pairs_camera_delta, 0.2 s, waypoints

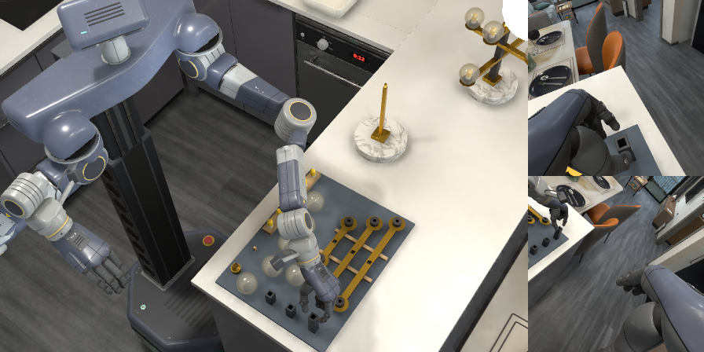R -338 193 1412, 8 59 80, 85 38 -37, 96, tips 15 -12 123, 21 106 124, 4 106 125, -13 107 122, -28 104 102. L 122 335 1631, -15 80 58, -80 -45 41, 18, tips 15 -23 124, 15 -70 125, 6 -44 74, -10 -40 66, -21 -39 60. Base. Camera 1614, -8 -59 -80

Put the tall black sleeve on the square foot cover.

R: position x=+0 y=+0 z=+0 rotation rx=+0.1 ry=-0.3 rz=+0.3 | L: position x=+2 y=+10 z=+17 rotation rx=+0.0 ry=+0.5 rz=+0.6 grip=+1 thumb thumb_x=+0 thumb_y=+0 thumb_z=+0 index index_x=+0 index_y=+0 index_z=+0 middle middle_x=+0 middle_y=+0 middle_z=+0 ring ring_x=+0 ring_y=+0 ring_z=+0 little little_x=+0 little_y=+0 little_z=+0 | base forward=+0 left=+0 turn_left=+0.0
